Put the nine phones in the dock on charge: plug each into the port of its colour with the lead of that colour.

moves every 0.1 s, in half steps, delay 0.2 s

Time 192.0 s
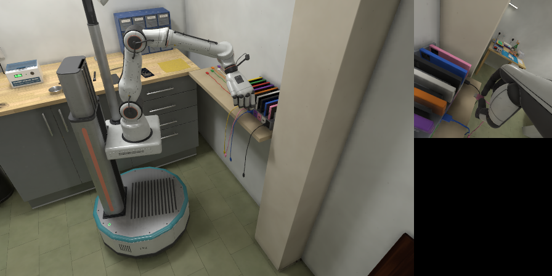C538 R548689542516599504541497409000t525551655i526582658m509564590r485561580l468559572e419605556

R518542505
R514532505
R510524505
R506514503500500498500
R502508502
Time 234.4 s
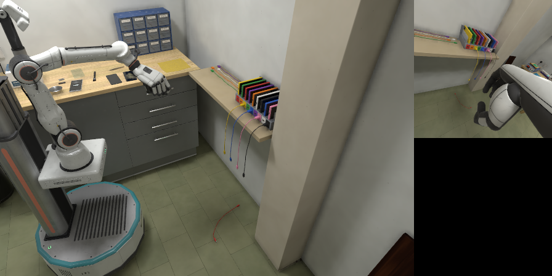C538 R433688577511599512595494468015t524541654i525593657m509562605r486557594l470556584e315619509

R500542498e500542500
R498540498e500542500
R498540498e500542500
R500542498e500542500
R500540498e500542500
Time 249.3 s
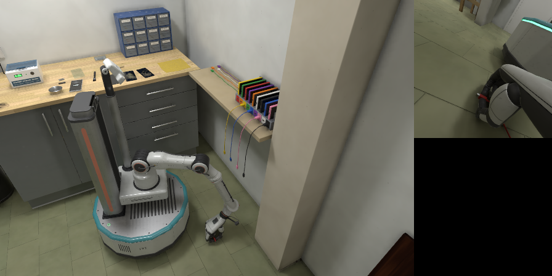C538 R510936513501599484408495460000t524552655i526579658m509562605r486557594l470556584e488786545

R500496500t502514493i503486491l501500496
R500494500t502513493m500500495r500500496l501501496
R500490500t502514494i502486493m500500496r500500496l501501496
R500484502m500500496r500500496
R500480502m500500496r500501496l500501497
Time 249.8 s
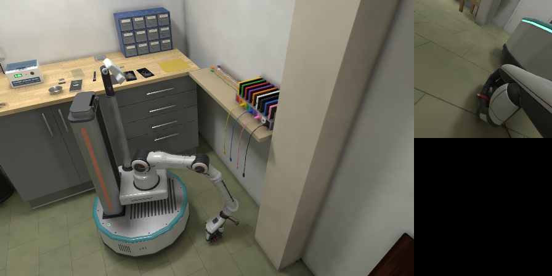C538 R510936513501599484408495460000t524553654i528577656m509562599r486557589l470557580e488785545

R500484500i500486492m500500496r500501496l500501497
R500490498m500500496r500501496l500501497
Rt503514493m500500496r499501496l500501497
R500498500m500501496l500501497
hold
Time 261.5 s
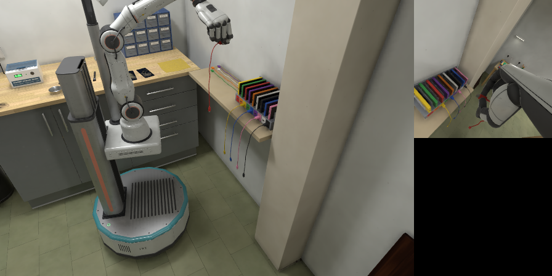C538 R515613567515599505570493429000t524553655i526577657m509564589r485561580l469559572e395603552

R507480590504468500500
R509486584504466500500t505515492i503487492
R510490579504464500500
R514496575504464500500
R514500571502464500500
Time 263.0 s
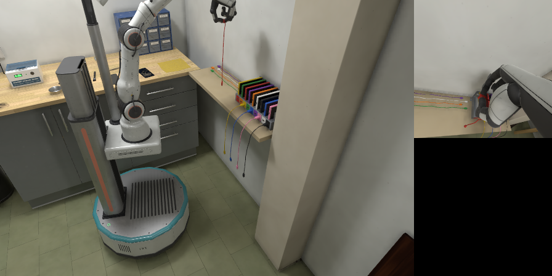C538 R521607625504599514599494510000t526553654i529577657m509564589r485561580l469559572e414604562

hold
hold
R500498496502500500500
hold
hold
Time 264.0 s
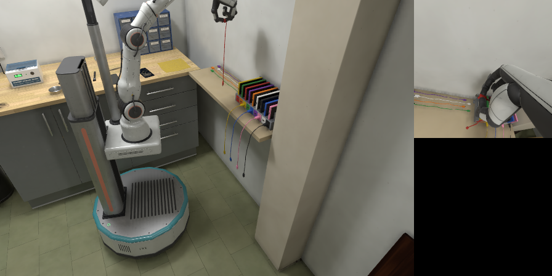C538 R522608628503599515599494515000t526553654i529577657m509564589r485561580l469559572e415605563

hold
hold
R498504498
R498512500500498500500
R496522502
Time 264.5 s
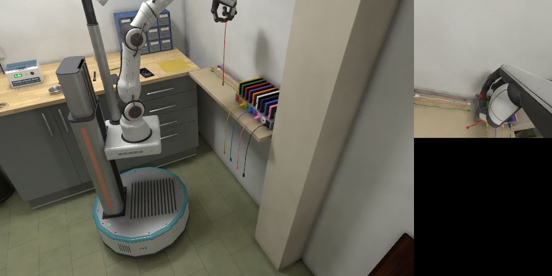C538 R521608628503599515599494515000t526553654i529577657m509564589r485561580l469559572e415605563

R496532502500496500500
R495546506500494500500
R491558513500494500500
R486566523500492498500
R483570534500490498500
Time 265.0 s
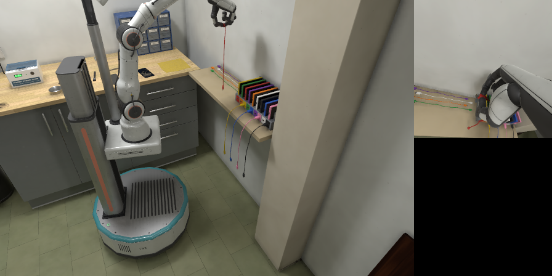C538 R521615629503599515598495518000t526553654i529577657m509564589r485561580l469559572e411604561

R478578544502488500500
R474580550502486500500
R471582557500486500500
R469582561502486498500
R467584565502488498500
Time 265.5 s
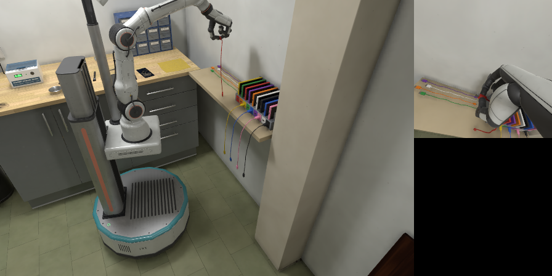C538 R516636639501599515596495528000t526553654i529577657m509564589r485561580l469559572e404603557

R465584567504490496500
R464586571504492496500
R464588571503494494500
R464588571503496494500t505515493i500487493
R462588571505496494500
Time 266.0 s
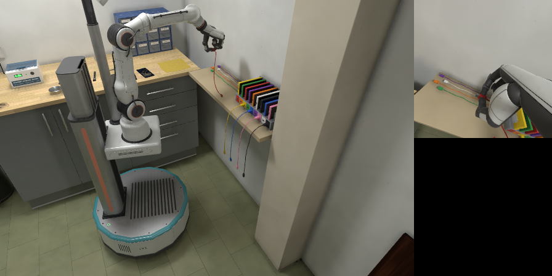C538 R507659658502599516592492538000t526553654i529577657m509564589r485561580l469559572e404603558

R462586573505496494500
R462588573505496492500
R466584571505496492500
R467580567503496494500
R469570563504496496500
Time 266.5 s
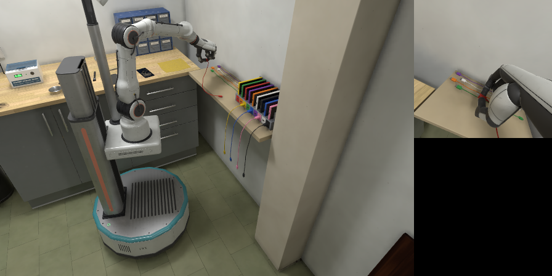C538 R497683678508598519590485542000t527553655i527577657m509564589r485561580l469559572e407604565

R473562558
R476552548504500498500
R481542540
R486534529
R490528521
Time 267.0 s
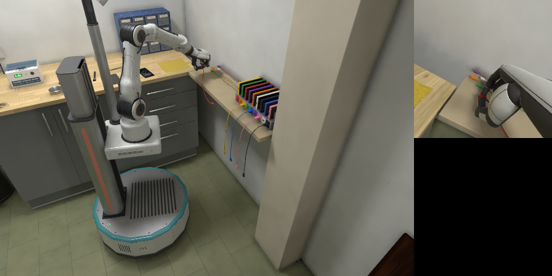C538 R488703695510597521588481544000t527553655i527577657m509564589r485561580l469559572e412607578

R493522513
R497514506
R500508500
R500504498
hold
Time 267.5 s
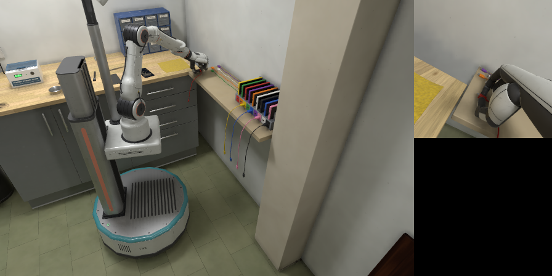C538 R486710700511597521588481544000t527553655i527577657m509564589r485561580l469559572e414609584

Rt503515492
hold
hold
hold
hold
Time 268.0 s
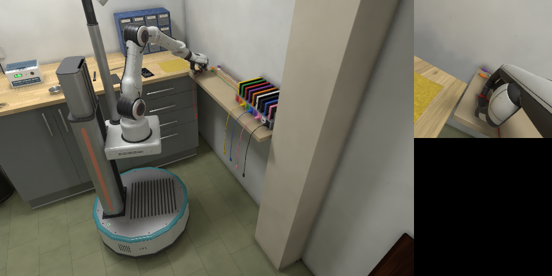C538 R486711700511597521588481544000t527553655i527577657m509564589r485561580l469559572e414609584

hold
hold
hold
hold
hold
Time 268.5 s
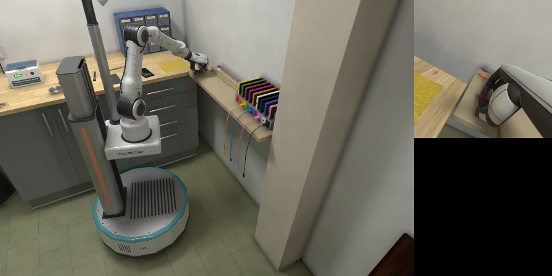C538 R486711700511597521588481544000t527553655i527577657m509564589r485561580l469559572e414609584

R500496496t501508496i500493497
R498496496t501500500i500499500
R496494496t500499500i500501500
R494492497t501499500i501502500
R491490493t500498499i500502499
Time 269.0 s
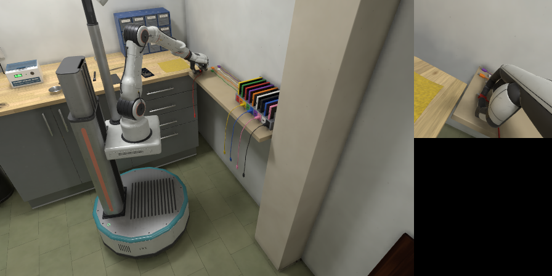C538 R486711700511597522588481544000t526552655i526577657m509564589r485561580l469559572e414609584

R487492491t500497499i500502499
R485494491t499491501i499510499m500498506r500497504l501498504
R485494493t498490500i498512500m500497510r501496505l500498505
R487494493i498509500m500497511r500498509l501498509
R489494493t499498499m500500509r500499505l501499506
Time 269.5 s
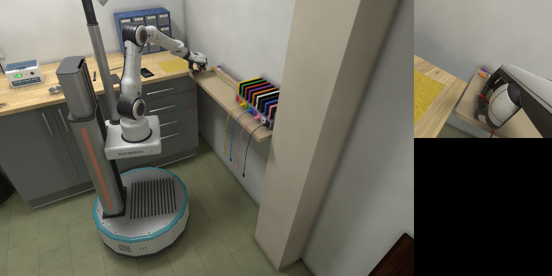C538 R483709699511597522588480544004t527547654i527582656m509564590r485560580l469559573e412608582

R492494495t499501500m500501506r500500504l500500504
R496492498498498502500m500501504r500500503l500500502
R498490498497500506500r500500503l500500502
R498488498495500510500r500500503l501499503
R496488496495500512500m500500501r500500503
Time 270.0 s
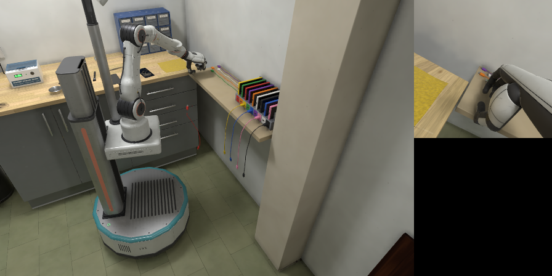C538 R481708698510597521588481544014t525541654i525591657m509562604r486557589l469556581e411608580

R496488498495500514500
R498490498495500512500
R498494498497498508500
hold
R498498498500500502500
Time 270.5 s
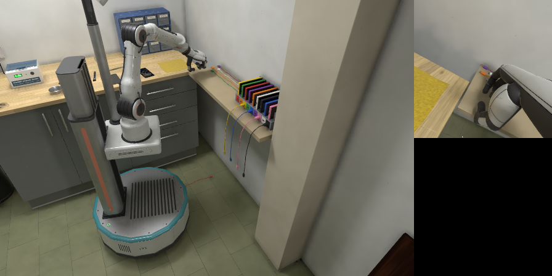C538 R480705697500599516589493544014t524541655i525592657m509562605r486557593l469555584e412608581

hold
R500498498
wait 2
R500496494
R501492488
R503488482
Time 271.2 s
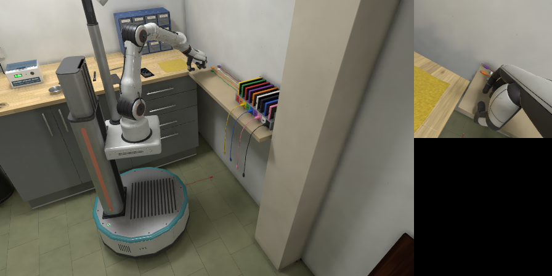C538 R479705697498599516589495545014t524541655i525592657m509562605r486557593l469555584e412608581

R502486478
R502484478
R502484478
R503488482498502500500
R503490486
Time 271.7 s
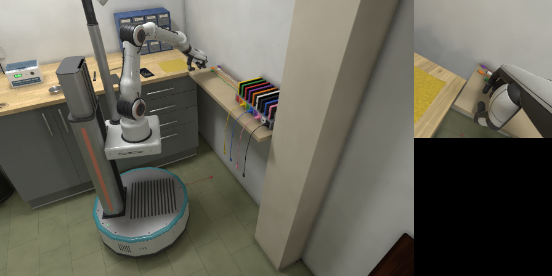C538 R480703693498599516589495545014t524541655i525592657m509562605r486557593l469555584e411607577

hold
hold
hold
hold
hold
R499496492
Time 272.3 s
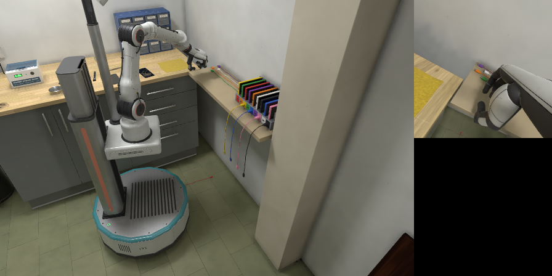C538 R481701691498599515590495544014t524541655i525592657m509562605r486557593l469555584e410606575

R499492488
R499488482502500498500
R500486480
R500486478
R500486480
R501488482
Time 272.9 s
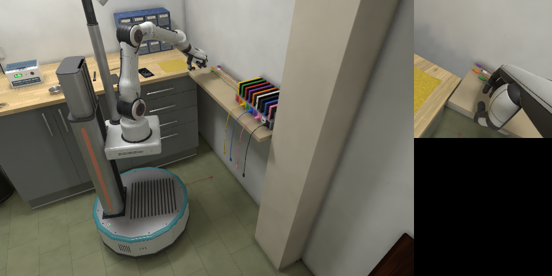C538 R481699687499599516590494544014t524541655i525592657m509562605r486557593l469555584e409605572

R501492486
R499494490
hold
hold
hold
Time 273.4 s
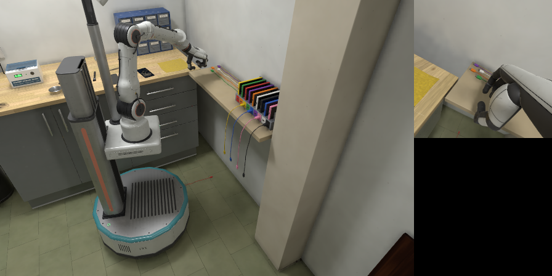C538 R481697684499599516590494544014t524541655i525592657m509562605r486557593l469555584e407604568

hold
R501494492500502500500
R501486482500504500500
R501474466500510500500
R504464452500516500500
R507454433500520500500
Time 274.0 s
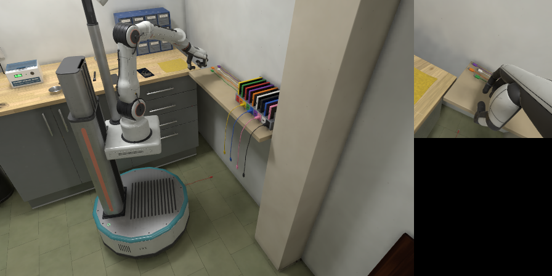C538 R481695681499599515591494542014t524541655i525592657m509562605r486557593l469555584e407604567

R507448419500524500500
R515444409498528500500
R524452406498530500500
R536458401498532500500
R544466396498534500500
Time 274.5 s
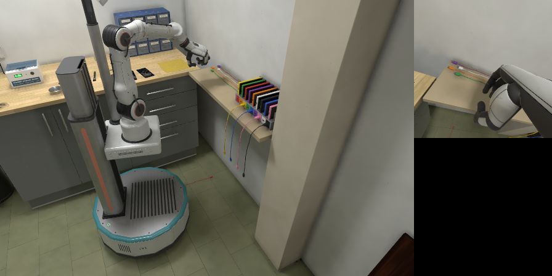C538 R485682661503599516598494521014t524541655i525592657m509562605r486557593l469555584e400603554

R549470392496534500500
R553476391496534500500
R555476393498536500500
R552478399498534500500
R543480414496528500500
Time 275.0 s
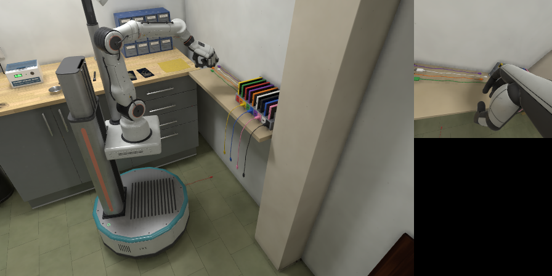C538 R498674634507599515599494490014t524541655i525592657m509562605r486557593l469555584e393603546

R536484429496522498500
R524490452498516498500
R516494471498510498500
R507496485
R503498494498502500500
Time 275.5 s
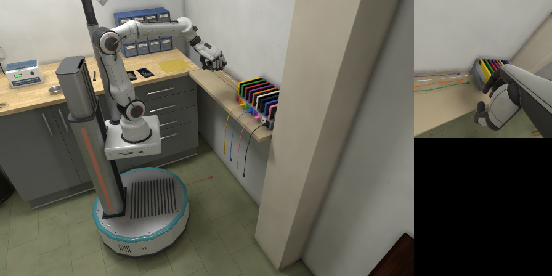C538 R508670616510599514595495470014t524541655i525592657m509562605r486557593l469555584e390604546

hold
hold
hold
hold
hold
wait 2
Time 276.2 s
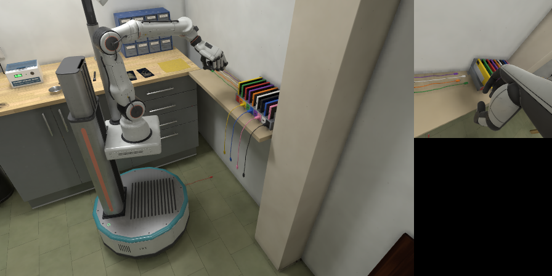C538 R509670615510599512595494468014t524541655i525592657m509562605r486557593l469555584e391603547

B497499500
R500500500 B490497500
B478494500
R496498496 B466490500
B456487500
B449485500
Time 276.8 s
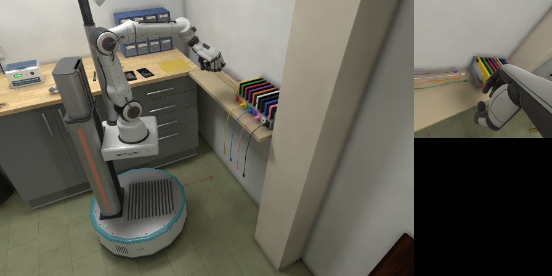C538 R504671612510599512595495468014t524541655i525592657m509562605r486557593l469555584e387603545

B443484500
B439483500
B438482500
B437482500
B440483500
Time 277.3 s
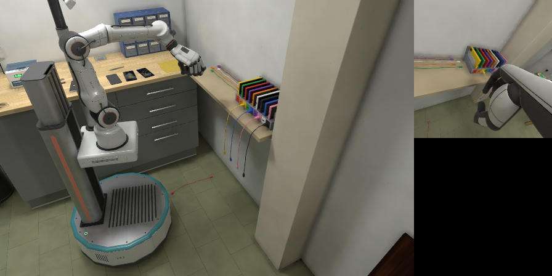C538 R475670598510599512595494468014t524541655i525592657m509562605r486557593l469555584e360603532

B445484500
B452486500
B462489500
B471492500
B482495500
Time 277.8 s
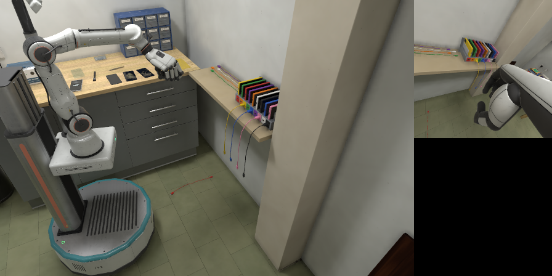C538 R448670584510599513595494468014t524541655i525592657m509562605r486557593l469555584e331603517

hold
hold
hold
hold
hold
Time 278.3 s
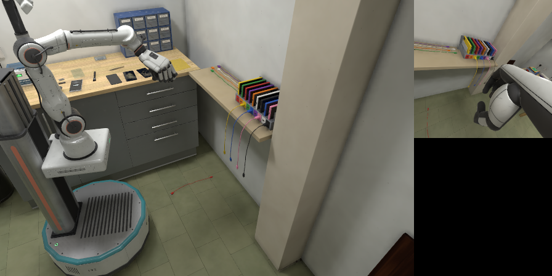C538 R442670582510599512595494468014t524541655i525592657m509562605r486557593l469555584e323603514

hold
R500504498
R500510498e500510500
R500516498e500520500
R500522498e500528500
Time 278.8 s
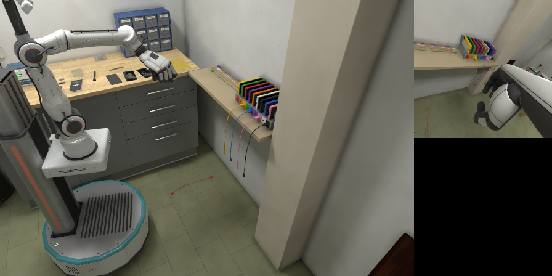C538 R442671582510599512595494468014t524541655i525592657m509562605r486557593l469555584e324603514

R500528498e500532500
R498536498e500538500
R498540500e500540500
R500546500e500542500
R500552498e500542500
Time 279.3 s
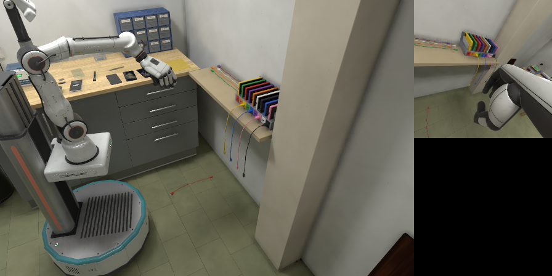C538 R442679582510599512595494468014t524541655i525592657m509562605r486557593l469555584e324611514

R500548498e500542500
R500542498e500542500
R500540498e500542500
R500540498e500542500
R500538498e500542500
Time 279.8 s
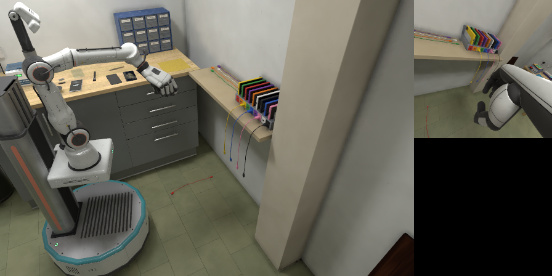C538 R442692582510599512595494468014t524541655i525592657m509562605r486557593l469555584e324622514

R500540498e500542500
R500544498e500542500
R500540500e500542500
R498542500e500542500
R498540498e500542500
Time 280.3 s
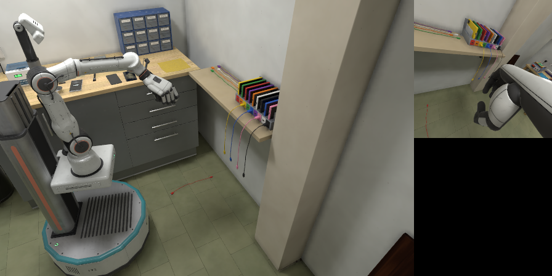C538 R442704582510599512595494468014t524541655i525592657m509562605r486557593l469555584e324634514

R500538498e500542500
R500540498e500542500
R500542498e500542500
R500538498e500540500
R500536498e500540500
